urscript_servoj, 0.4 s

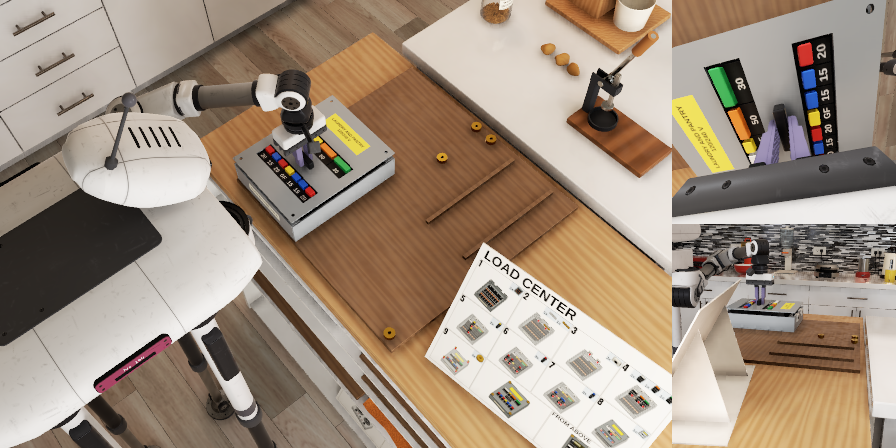R joints -92 105 62 131 60 100 46, 528 119 107, 0 1 -100, -100 1 0, 14. Torso joints 541. Base. Camera -8 -806 1476, 30 45 -84, 78 -62 -6
servoj([-1.6125, 1.8296, 1.0791, 2.2867, 1.0554, 1.7494, 0.7949])
rq_move(223)
set_torso([0.541])
set_base([0.000, 0.000, 0.0000])

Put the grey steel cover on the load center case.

servoj([-1.6160, 1.8190, 1.0921, 2.3010, 1.0726, 1.7386, 0.7918])
rq_move(254)
set_base([0.000, 0.000, -0.0001])
